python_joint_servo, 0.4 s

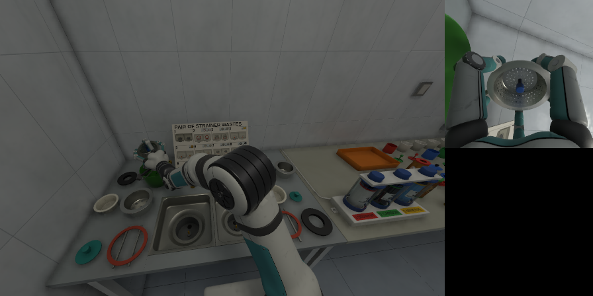R joints -38 27 106 0 -48 36, 668 469 1043, 79 61 9, 29 -51 81, 83, tips 0 -50 146, 42 -14 146, 29 39 146, -29 40 146, -43 -14 146. Torso joints 504. Base. Camera 29 177 1468, 81 -10 -57, -13 -99 0
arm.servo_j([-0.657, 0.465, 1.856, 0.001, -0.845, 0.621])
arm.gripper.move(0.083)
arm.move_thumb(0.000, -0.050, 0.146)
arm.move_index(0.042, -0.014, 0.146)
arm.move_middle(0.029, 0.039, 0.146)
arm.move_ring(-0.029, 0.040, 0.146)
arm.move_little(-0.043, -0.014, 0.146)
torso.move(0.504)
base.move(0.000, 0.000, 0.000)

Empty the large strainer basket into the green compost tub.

arm.servo_j([-0.658, 0.406, 1.792, 0.002, -0.437, 0.624])
arm.gripper.move(0.068)
arm.move_thumb(0.000, -0.047, 0.146)
arm.move_index(0.035, -0.010, 0.145)
arm.move_middle(0.023, 0.033, 0.145)
arm.move_ring(-0.024, 0.035, 0.145)
arm.move_little(-0.035, -0.010, 0.144)
